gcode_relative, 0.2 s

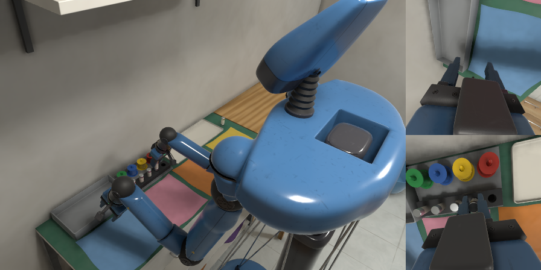R 636 -45 73, 37 0 -93, 0 -100 0, 21. L 522 312 134, 45 0 -89, -89 0 -45, 60. Base. Camera -190 759 1113, 46 -66 -60, -79 -61 7

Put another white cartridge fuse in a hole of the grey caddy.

T1 G91 G1 X0.4 Y0.1 Z-3.4 A0.0 B0.0 C0.0 S15.5
